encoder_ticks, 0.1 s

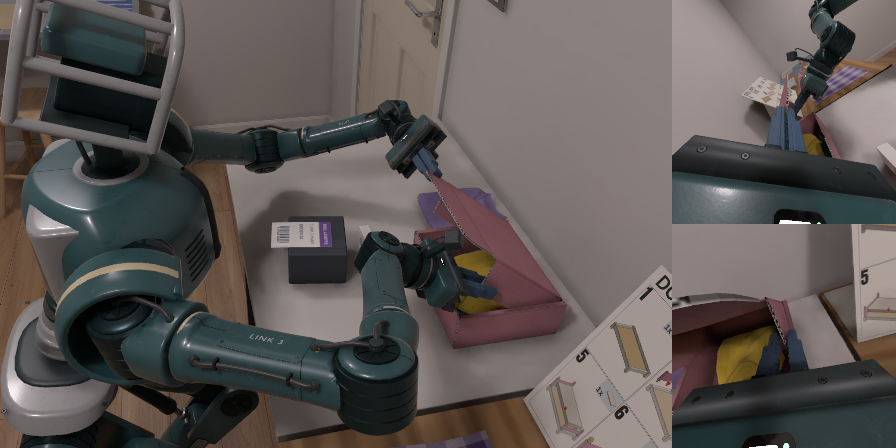R joints 101 37 -108 115 -153 73 101, 582 -127 127, 90 -3 -44, -6 -100 -5, 12. L joints 57 31 -35 76 -48 68 63, 552 77 220, 1 -100 1, -62 -1 -78, 2. Torso joints 253. Base. Camera 154 -796 830, 20 77 -61, 97 -22 3
3197,2464,814,3352,304,2882,3202,12,2691,2405,1645,2918,1502,2825,2767,2,253,0,0,2048

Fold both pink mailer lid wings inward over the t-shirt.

3202,2474,818,3379,307,2900,3204,12,2689,2405,1646,2919,1502,2821,2767,0,253,0,0,2048
